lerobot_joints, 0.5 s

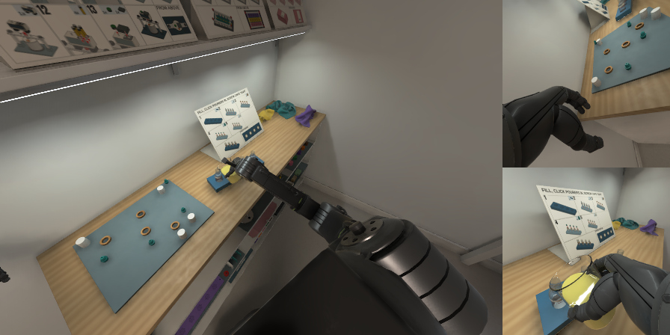R joints 20 34 -21 100 10 -63 91, 612 -272 958, 47 40 -79, 64 -77 0, 62, tips 13 4 104, 18 78 106, 4 79 105, -11 79 102, -24 75 92. L joints 42 54 -28 60 87 -69 -54, 573 448 961, 0 0 -100, -77 64 0, 50, tips 13 -8 105, 20 -71 105, 5 -71 105, -8 -34 56, -18 -33 50. Torso joints 809. Base. Head -35 44. Camera 122 -47 1484, 59 -42 -69, -57 -82 0
{"right_j1.pos": 20.2, "right_j2.pos": 34.1, "right_j3.pos": -21.2, "right_j4.pos": 99.9, "right_j5.pos": 9.8, "right_j6.pos": -62.9, "right_j7.pos": 90.6, "right_grip.pos": 77, "right_thumb_x.pos": 12.8, "right_thumb_y.pos": 3.8, "right_thumb_z.pos": 104.5, "right_index_x.pos": 17.6, "right_index_y.pos": 77.7, "right_index_z.pos": 105.5, "right_middle_x.pos": 3.5, "right_middle_y.pos": 78.9, "right_middle_z.pos": 105.4, "right_ring_x.pos": -10.8, "right_ring_y.pos": 79.0, "right_ring_z.pos": 102.1, "right_little_x.pos": -23.5, "right_little_y.pos": 74.9, "right_little_z.pos": 91.8, "left_j1.pos": 42.1, "left_j2.pos": 53.6, "left_j3.pos": -28.5, "left_j4.pos": 59.7, "left_j5.pos": 87.2, "left_j6.pos": -68.6, "left_j7.pos": -54.4, "left_grip.pos": 63, "left_thumb_x.pos": 12.8, "left_thumb_y.pos": -7.5, "left_thumb_z.pos": 104.8, "left_index_x.pos": 20.1, "left_index_y.pos": -70.5, "left_index_z.pos": 105.3, "left_middle_x.pos": 4.8, "left_middle_y.pos": -70.7, "left_middle_z.pos": 105.3, "left_ring_x.pos": -8.3, "left_ring_y.pos": -33.6, "left_ring_z.pos": 55.6, "left_little_x.pos": -18.0, "left_little_y.pos": -33.1, "left_little_z.pos": 50.0, "t1.pos": 809.0, "forward.pos": 0.0, "left.pos": 0.0, "turn_left.pos": 0.0, "pan.pos": -35.0, "tilt.pos": 43.6}

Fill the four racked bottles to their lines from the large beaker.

{"right_j1.pos": 25.1, "right_j2.pos": 41.6, "right_j3.pos": -31.7, "right_j4.pos": 100.1, "right_j5.pos": 12.2, "right_j6.pos": -61.5, "right_j7.pos": 100.4, "right_grip.pos": 58, "right_thumb_x.pos": 15.3, "right_thumb_y.pos": 44.8, "right_thumb_z.pos": 95.4, "right_index_x.pos": 17.4, "right_index_y.pos": 56.0, "right_index_z.pos": 104.6, "right_middle_x.pos": 3.3, "right_middle_y.pos": 65.4, "right_middle_z.pos": 104.3, "right_ring_x.pos": -10.5, "right_ring_y.pos": 74.0, "right_ring_z.pos": 102.2, "right_little_x.pos": -23.7, "right_little_y.pos": 74.7, "right_little_z.pos": 92.3, "left_j1.pos": 42.0, "left_j2.pos": 53.6, "left_j3.pos": -28.5, "left_j4.pos": 59.7, "left_j5.pos": 87.2, "left_j6.pos": -68.6, "left_j7.pos": -54.4, "left_grip.pos": 63, "left_thumb_x.pos": 12.9, "left_thumb_y.pos": -7.6, "left_thumb_z.pos": 104.8, "left_index_x.pos": 20.1, "left_index_y.pos": -70.7, "left_index_z.pos": 105.3, "left_middle_x.pos": 4.7, "left_middle_y.pos": -70.9, "left_middle_z.pos": 105.4, "left_ring_x.pos": -8.3, "left_ring_y.pos": -33.6, "left_ring_z.pos": 55.6, "left_little_x.pos": -18.0, "left_little_y.pos": -33.1, "left_little_z.pos": 49.4, "t1.pos": 809.4, "forward.pos": 0.0, "left.pos": -0.1, "turn_left.pos": 0.0, "pan.pos": -34.9, "tilt.pos": 43.6}
